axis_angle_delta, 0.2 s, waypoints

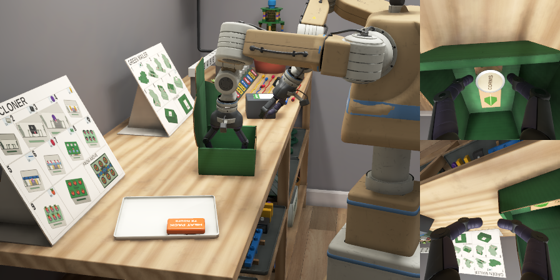R 432 -131 909, 55 -4 -84, 8 100 0, 24, tips 0 -20 130, 0 20 130. L 456 99 843, 9 -13 -99, 92 39 3, 63, tips 0 40 147, 0 -40 147. Base. Camera -320 1594 1409, 46 -84 -29, -88 -48 0

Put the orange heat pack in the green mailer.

right position: 0.0 0.0 0.0; gripper: 2.4; thumb: 0.0 0.0 0.0; index: 0.0 0.0 0.0
left position: 0.0 0.0 1.5; gripper: 6.3; thumb: 0.0 0.0 0.0; index: 0.0 -0.1 0.0
base: 0.0 0.0 0.0
